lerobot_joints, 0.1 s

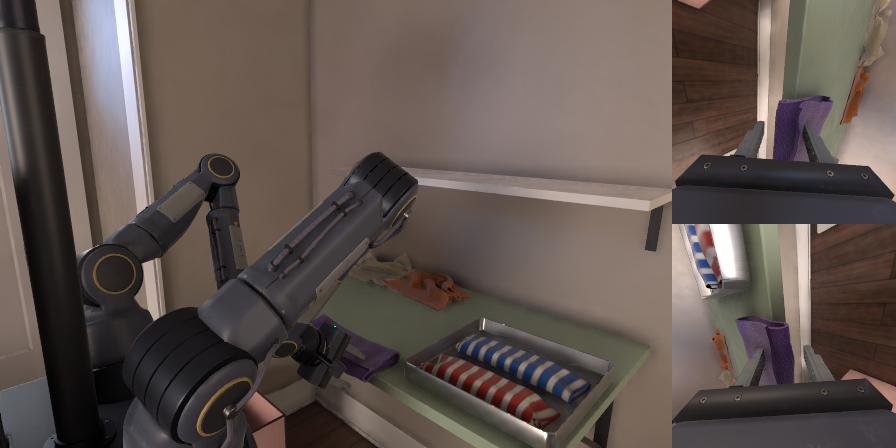R joints -12 62 18 128 -139 70 56, 453 -37 -1, 77 0 -64, -64 -1 -77, 55. L joints 11 58 24 135 -152 71 48, 452 119 -1, 77 0 -64, 64 0 77, 55. Torso joints 459. Base. Camera -93 -622 489, 64 74 -22, 76 -65 -1
{"right_j1.pos": -11.5, "right_j2.pos": 62.1, "right_j3.pos": 18.1, "right_j4.pos": 127.7, "right_j5.pos": -139.0, "right_j6.pos": 69.6, "right_j7.pos": 56.3, "right_grip.pos": 50, "left_j1.pos": 10.9, "left_j2.pos": 58.4, "left_j3.pos": 23.7, "left_j4.pos": 134.9, "left_j5.pos": -152.4, "left_j6.pos": 71.0, "left_j7.pos": 48.5, "left_grip.pos": 50, "t1.pos": 459.5, "forward.pos": 0.0, "left.pos": 0.0, "turn_left.pos": 0.0}

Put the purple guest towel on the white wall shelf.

{"right_j1.pos": -11.5, "right_j2.pos": 61.3, "right_j3.pos": 18.4, "right_j4.pos": 127.6, "right_j5.pos": -138.4, "right_j6.pos": 69.0, "right_j7.pos": 55.7, "right_grip.pos": 32, "left_j1.pos": 11.0, "left_j2.pos": 57.5, "left_j3.pos": 24.0, "left_j4.pos": 134.8, "left_j5.pos": -151.8, "left_j6.pos": 70.1, "left_j7.pos": 48.0, "left_grip.pos": 32, "t1.pos": 459.5, "forward.pos": 0.0, "left.pos": 0.0, "turn_left.pos": 0.0}
